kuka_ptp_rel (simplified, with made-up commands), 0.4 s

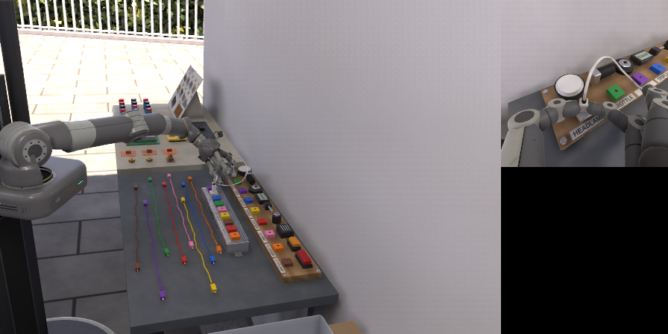R joints -60 91 50 31 95 -93 44, 530 702 56, 83 -7 -56, -8 -100 0, 8, tips 0 -18 157, 30 106 170, 0 13 159, -30 107 170. Torso joints 772. Base. Camera 910 -1108 863, -15 91 -39, 98 19 6

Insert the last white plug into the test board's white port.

PTP_REL {A1 -1.24, A2 1.57, A3 -0.04, A4 -3.12, A5 -0.30, A6 1.02, A7 -1.41}
GRIP(0.0)
SET_thumb({thumb_x 0.0, thumb_y 3.6, thumb_z -3.0})
SET_index({index_x 0.0, index_y -9.0, index_z 5.0})
SET_middle({middle_x 0.0, middle_y -6.5, middle_z -5.5})
SET_ring({ring_x 0.0, ring_y -8.5, ring_z 4.1})
